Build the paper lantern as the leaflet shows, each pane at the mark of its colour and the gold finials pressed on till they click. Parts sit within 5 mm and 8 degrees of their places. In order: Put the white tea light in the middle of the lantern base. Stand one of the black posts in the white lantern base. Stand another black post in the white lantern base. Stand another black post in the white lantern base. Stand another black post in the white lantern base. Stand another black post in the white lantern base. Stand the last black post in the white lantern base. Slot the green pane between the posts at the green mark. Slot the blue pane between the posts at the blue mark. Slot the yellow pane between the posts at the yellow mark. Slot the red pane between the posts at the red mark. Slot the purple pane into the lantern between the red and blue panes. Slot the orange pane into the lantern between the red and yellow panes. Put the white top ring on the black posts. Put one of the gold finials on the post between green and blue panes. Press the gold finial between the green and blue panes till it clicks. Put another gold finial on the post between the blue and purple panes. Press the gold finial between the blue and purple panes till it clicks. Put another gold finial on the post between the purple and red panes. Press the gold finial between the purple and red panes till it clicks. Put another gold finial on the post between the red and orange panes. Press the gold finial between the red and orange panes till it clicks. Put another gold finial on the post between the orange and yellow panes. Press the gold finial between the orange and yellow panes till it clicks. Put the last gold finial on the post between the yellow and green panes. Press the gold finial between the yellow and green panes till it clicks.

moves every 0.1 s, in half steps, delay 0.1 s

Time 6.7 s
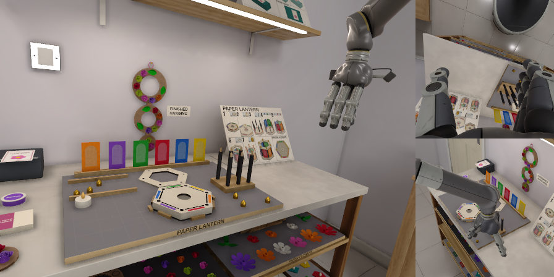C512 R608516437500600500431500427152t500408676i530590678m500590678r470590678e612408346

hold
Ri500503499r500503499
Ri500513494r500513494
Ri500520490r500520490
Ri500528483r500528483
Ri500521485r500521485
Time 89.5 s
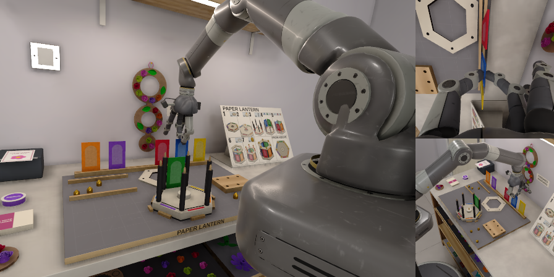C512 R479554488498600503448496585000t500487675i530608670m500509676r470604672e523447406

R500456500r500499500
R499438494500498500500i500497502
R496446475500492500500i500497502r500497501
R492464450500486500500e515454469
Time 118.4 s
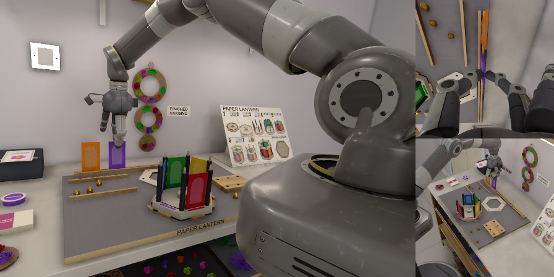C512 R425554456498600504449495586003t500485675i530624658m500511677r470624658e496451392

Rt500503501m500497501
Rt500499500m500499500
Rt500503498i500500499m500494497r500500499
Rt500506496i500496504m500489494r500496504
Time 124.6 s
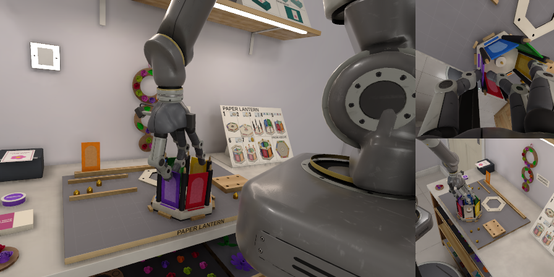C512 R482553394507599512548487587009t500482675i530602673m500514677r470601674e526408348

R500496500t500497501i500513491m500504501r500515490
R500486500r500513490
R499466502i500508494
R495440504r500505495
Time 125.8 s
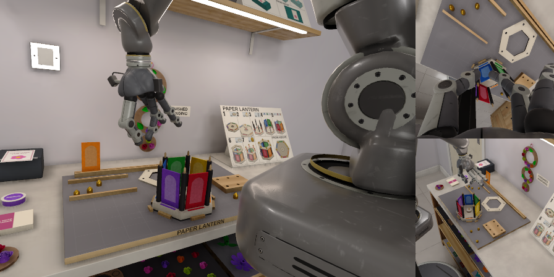C512 R457537410507599511543487589016t500479676i530622659m500519678r470621660e519411352

R419516557498456503500e456542557
R419516557498452503500
R418516559498448503500
R419516557498446503500
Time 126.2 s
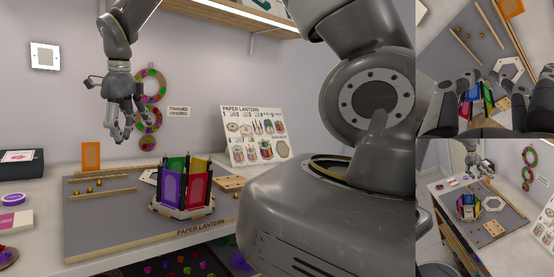C512 R439540423502599510511490599016t500479676i530622659m500519678r470621660e508421364

R419516557496446502500
R418516559496448502500
R420518558499452502500
R424516553499456502500
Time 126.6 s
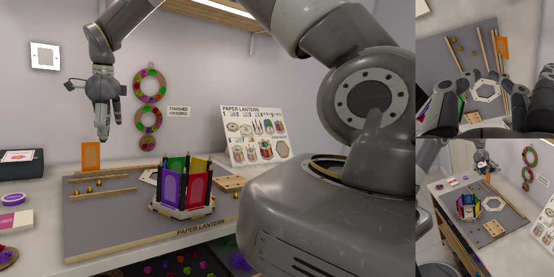C512 R420544436499600507471493596016t500479676i530622659m500519678r470621660e498436377

R435512544499464502500
R455510534499476502500
R473506520499488502500
R487502508502496501500
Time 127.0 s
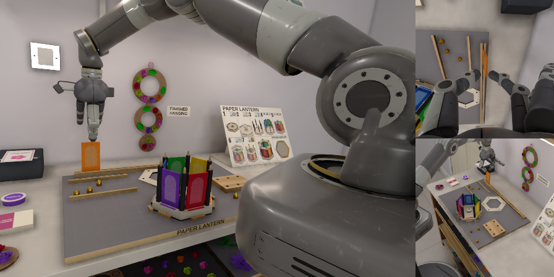C512 R408546444498600504450495586016t500479676i530622659m500519678r470621660e489454386

hold
hold
hold
hold
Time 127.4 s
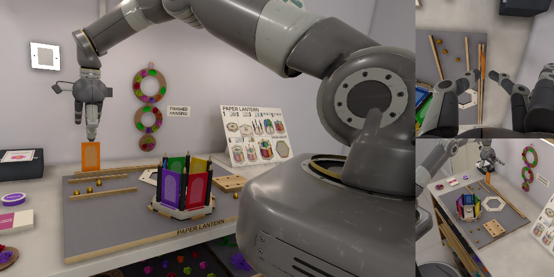C512 R407546445497600505449494586016t500479676i530622659m500519678r470621660e487456386

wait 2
R502510501
R500522500498500499500t500504500i500503498m500497500r500503497
R499530502t500505500m500496500
R499532502t500505500
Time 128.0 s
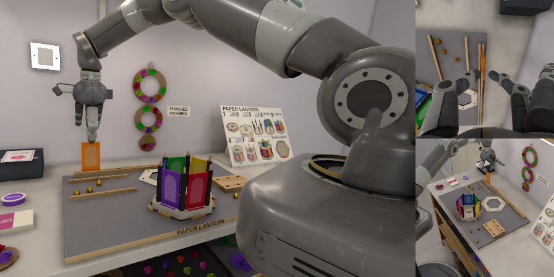C512 R407549445498600504449495586016t500479676i530623659m500518678r470621660e487457386

R500522500t500504500m500496500
R501512498t500502499m500498499
Rt500505498i500496503m500493497r500502498
R500502500t500501500i500500501m500499500r500504496
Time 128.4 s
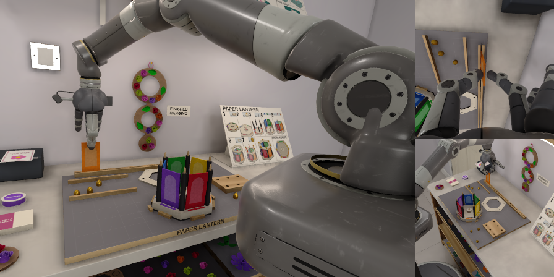C512 R407554445498600504449495586006t500485676i530624657m500514678r470620661e486459387

Rt500504499i500498502m500495499r500503497
Rt500499500i500502499m500502501r500505495
Rt500503499i500498502m500495498r500503497
Rt500507497i500492506m500490496r500499501
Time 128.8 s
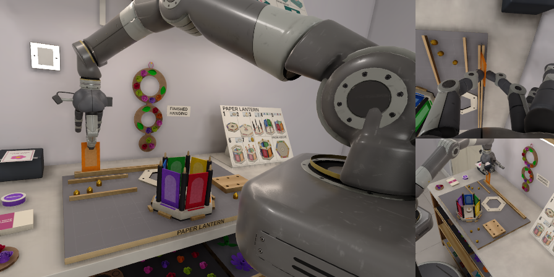C512 R407554445498600504449495586001t500487675i530623658m500511677r470619662e486460387

Rt500508497i500493506m500489495r500495504
Ri500492506m500490496r500494504
Ri500492506r500494505
Ri500492506r500494504
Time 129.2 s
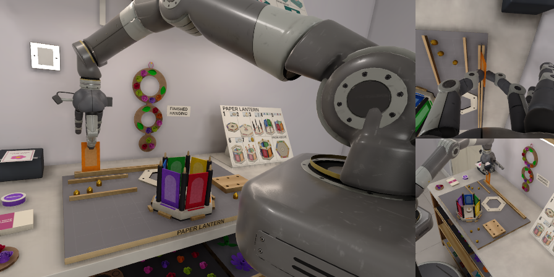C512 R407554445498600504449495586000t500488674i530616664m500510676r470614666e486460387

Ri500492505r500492505
Ri500492505
R500490500i500495503r500495503
R500470500i500494503r500495502
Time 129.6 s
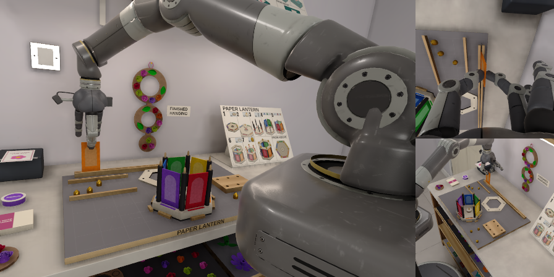C512 R407554445498600504449495586000t500488674i530606671m500510676r470605671e486460387

R506448499500496500500
R511434498500494500500r500496502
R529434491500484500500i500496502r500495502
R554448480502464501500
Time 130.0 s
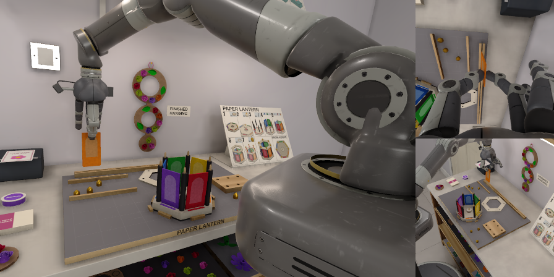C512 R408544445497600504447495585000t500488674i530600674m500510676r470600674e488454386

R570460472503452502500i500496502r500496502
R574462470502446504500e581414490
R572464469500442503500
R573466471500440503500
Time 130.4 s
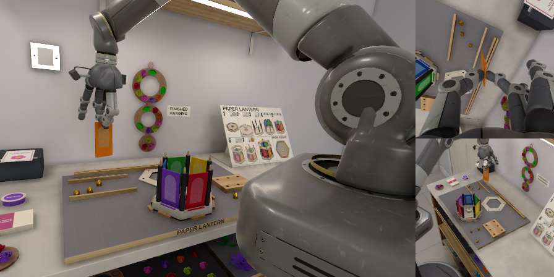C512 R421534439493600505422492562000t500488674i530596676m500510676r470596676e504435383

R572466469500440503500
R575464468500442503500
R578462468500448503500
R583460464499458502500
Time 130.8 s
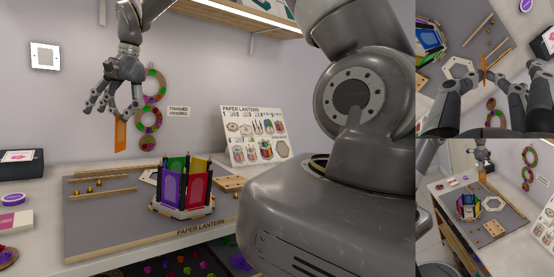C512 R438526432489599503403488520000t500488674i530596676m500510676r470595676e521421378

R587458462497472500500
R587456462
R588456465
R588458465
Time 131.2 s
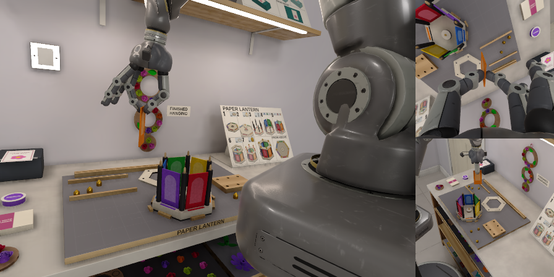C512 R457517424487599500401487497000t500488674i530596676m500510676r470595676e536410366

R589466466
R592480468
R597494469
R600502472
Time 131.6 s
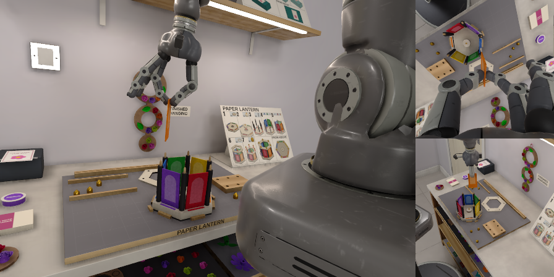C512 R477510416487599500401487497000t500488674i530596676m500510676r470595676e546403347

R598504475498500499500
R594506480
R579512486
R555522493
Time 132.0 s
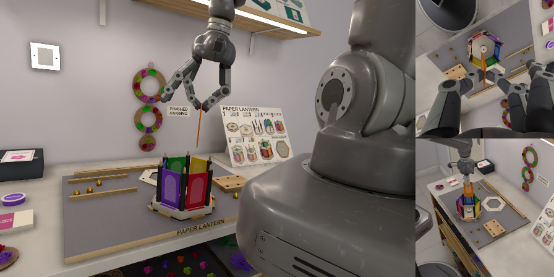C512 R499511410487599500401487497000t500488674i530596676m500510676r470595676e551402331

R532542496
R518572499
R510592500
R509600501
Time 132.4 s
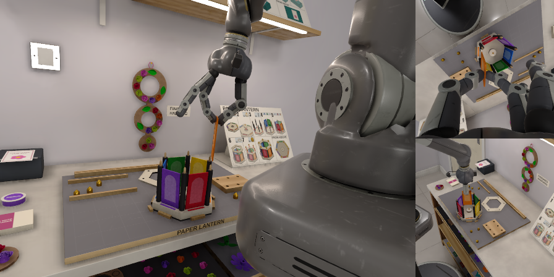C512 R508521409487599500401487497000t500488674i530596676m500510676r470595676e551402332

R510594500
R508580499
R501558498
R493532500
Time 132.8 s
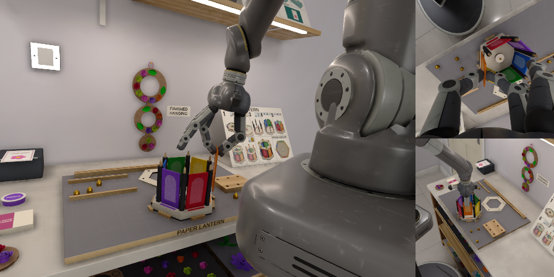C512 R510542409487599499401487497000t500488674i530596676m500510676r470595676e549403347

R487514501
R484506498
R486502499
hold
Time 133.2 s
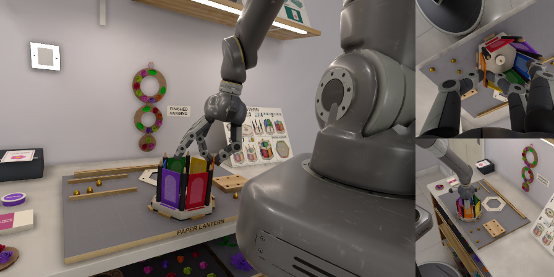C512 R508547408487599499401487498000t500488674i530596676m500510676r470595676e548404352

hold
hold
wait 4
R500502500
R500504500
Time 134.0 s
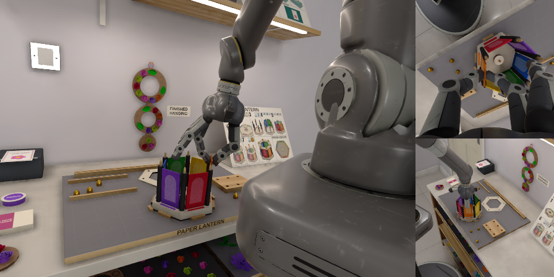C512 R507547409487599500401487498000t500488674i530596676m500510676r470595676e548404352

R500506500
R500510500
R500512500
R500510500
